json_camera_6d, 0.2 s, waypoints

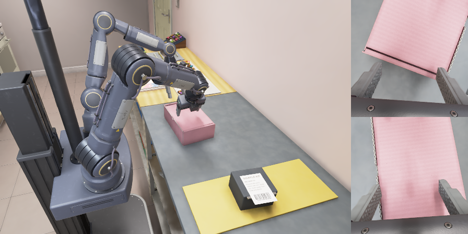R 56 -28 1062, -11 45 89, 94 -24 23, 84. L 7 -120 1202, 20 94 27, -78 32 -54, 80. Base. Camera 708, 0 -83 -56
{"right": {"position": [0.056, -0.028, 1.062], "rotation": [-0.319, -0.861, 0.396, 0.942, -0.241, 0.233], "gripper": 0.084}, "left": {"position": [0.007, -0.120, 1.202], "rotation": [0.597, 0.102, -0.795, -0.778, 0.315, -0.544], "gripper": 0.080}, "base": [0.000, 0.000, 0.000]}

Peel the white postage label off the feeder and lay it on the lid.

{"right": {"position": [0.105, -0.002, 1.025], "rotation": [-0.274, -0.830, 0.485, 0.960, -0.264, 0.091], "gripper": 0.044}, "left": {"position": [0.012, -0.130, 1.186], "rotation": [0.804, 0.055, -0.592, -0.560, 0.405, -0.723], "gripper": 0.040}, "base": [0.000, 0.000, 0.000]}
